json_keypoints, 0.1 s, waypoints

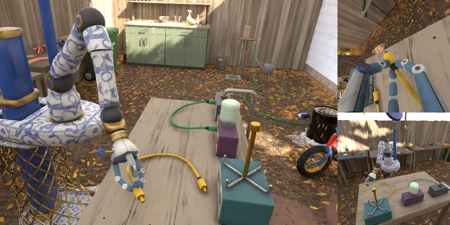R 499 -349 79, 52 -62 -58, -37 45 -81, 14, tips 0 -18 146, 12 5 147, -13 6 148. Base. Camera 688 -895 607, -15 89 -44, 98 18 3
{"arm": {"points": [436.4, -274.4, 149.1, 505.3, -357.0, 93.1, 492.6, -341.9, 65.5], "thumb": [0.0, -17.7, 146.0], "index": [11.6, 5.2, 147.0], "middle": [-13.5, 5.6, 147.9]}, "base": [0.0, 0.0, 0.000]}

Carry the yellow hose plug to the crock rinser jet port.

{"arm": {"points": [445.4, -306.8, 152.5, 523.8, -375.1, 91.8, 514.7, -367.0, 74.6], "thumb": [0.0, -9.5, 142.4], "index": [-8.6, -0.8, 135.8], "middle": [7.3, -0.1, 136.8]}, "base": [0.2, 0.0, -0.001]}
